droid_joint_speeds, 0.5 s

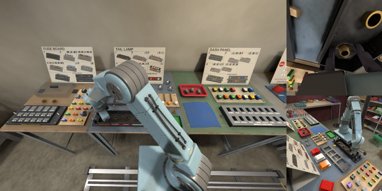R joints -54 40 6 97 -19 50 100, 350 452 22, 0 0 -100, -78 -63 0, 49. Torso joints 471. Base. Camera 18 186 615, 66 1 -76, 2 -100 0

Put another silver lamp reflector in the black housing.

[0.00, -0.04, 0.00, -0.03, -0.01, 0.08, -0.03, 0.28, 0.000, 0.000, 0.000, 0.000]
